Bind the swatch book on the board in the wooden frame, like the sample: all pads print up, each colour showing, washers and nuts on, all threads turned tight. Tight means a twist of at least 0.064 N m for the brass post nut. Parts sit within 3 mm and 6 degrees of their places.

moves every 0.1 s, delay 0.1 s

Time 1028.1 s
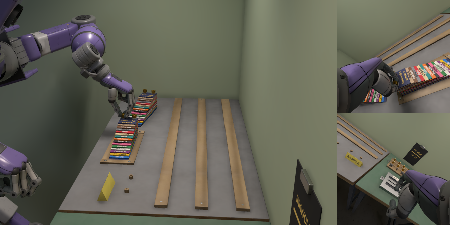C520 R423610420500600500600500493016t517525607i517569608m506544574r490540566e327578414 L460621567501600501400502493001t514461623i526441625m505446624r490458556e418562639

L500500499499506500500
L500500499499505500500
L500500498500503500500i495515494m499508496r500499500
hold
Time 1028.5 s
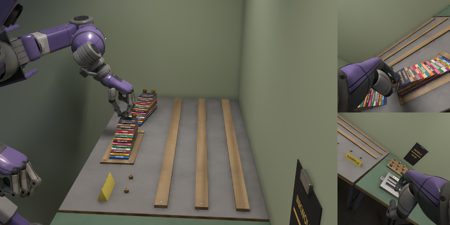C520 R423610420500600500600500493016t517525607i517569608m506544574r490540566e327578414 L460621567501600500400501501001t515460623i526440625m506447623r490458556e416563641

hold
hold
hold
L501500499500503500500
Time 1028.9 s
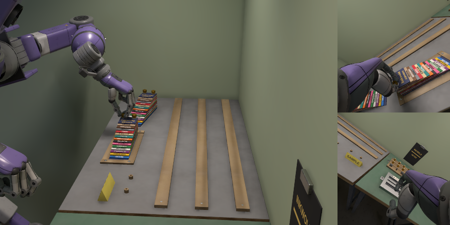C520 R423610420500600500600500493016t517525607i517569608m506544574r490540566e327578414 L460621567501600500400501502001t515460623i525440625m505447623r490457556e416563641

L501500499500505500500
L500500499500506500500
L500500499500507500500t502476489m501507497
L500500499500507500500
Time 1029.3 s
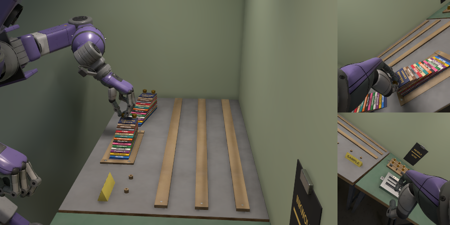C520 R423610420500600500600500493016t517525607i517569608m506544574r490540566e327578414 L460621567502600500400502509001t515460623i525440625m505448623r490457556e414564642

L501500499500507500500
L501500499500507500500
L500500499500506500500
L500500498500504500500
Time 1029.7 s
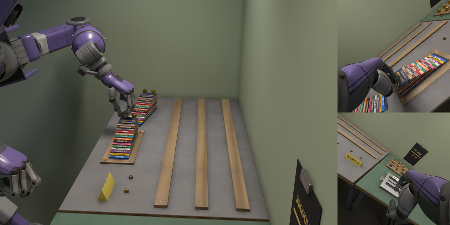C520 R423610420500600500600500493016t517525607i517569608m506544574r490540566e327578414 L460621567502600500402502518001t516460623i525440626m505449623r490457556e412565644

Lt499475488m500505497
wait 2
Lt499487495i498508497m500502499
Lt501500500i500501500m501500500
Lt500501500i500499500m500499500
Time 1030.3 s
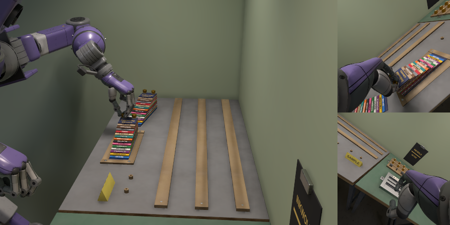C520 R423610420500600500600500493016t517525607i517569608m506544574r490540566e327578414 L460621567502600500402501520001t516460623i525439626m505449623r490457556e411565644

Lt500501500i500498500m500498500
Lt499501499i500498500m500497500
L500499498t499501499i500497499m500496500
Lt499506500i499495500m501488502r500502504
